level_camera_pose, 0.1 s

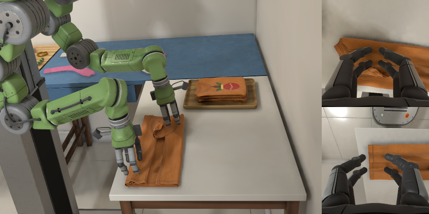R -153 709 956, 10 99 2, 6 -3 100, 43, tips 18 -29 146, 18 29 146, -18 30 146, -18 -29 146. L -23 732 1238, 19 98 -2, 2 -2 -100, 13, tips 18 15 147, 18 -15 146, -18 -14 146, -18 15 146. Base. Camera 1562, -4 48 88, 100 9 0
R462677489510599502506497600043t500500500i500500500m500500500r500500500 L494683559519598498502498400013t500500500i500500500m500500500r500500500 B500500500

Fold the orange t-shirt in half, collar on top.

R462678489511599502509497600042m500501500 L494685560521598499499499400013m500499500
